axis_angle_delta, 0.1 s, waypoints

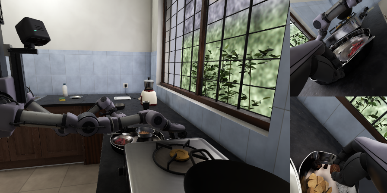R 839 -328 42, 32 -10 -94, 95 0 32, 17, tips 15 31 124, 22 64 125, 5 63 125, -12 43 55, -28 40 50. L 612 -18 30, 12 -42 -90, -24 87 -44, 0, tips 15 -42 124, 21 -54 126, 5 -55 126, -12 -57 122, -29 -50 109. Base. Camera 274 -980 454, 46 87 -19, 88 -47 1

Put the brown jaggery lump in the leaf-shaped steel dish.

right position: 0.2 0.0 -1.5; rotation: 0.60 0.30 0.75 0.5; gripper: 0.3; thumb: 0.2 1.7 -0.5; index: -0.1 -1.0 -0.3; middle: 0.0 -0.7 -0.3; ring: 0.0 -0.1 0.0; little: 0.0 0.0 0.0
left position: 0.0 0.0 0.0; rotation: -0.55 0.56 0.62 0.2; thumb: 0.3 -1.9 -0.8; index: -0.1 1.1 -0.5; middle: 0.0 0.6 -0.3; ring: 0.0 0.3 -0.1; little: -0.1 0.0 0.1
base: 0.0 0.0 0.0
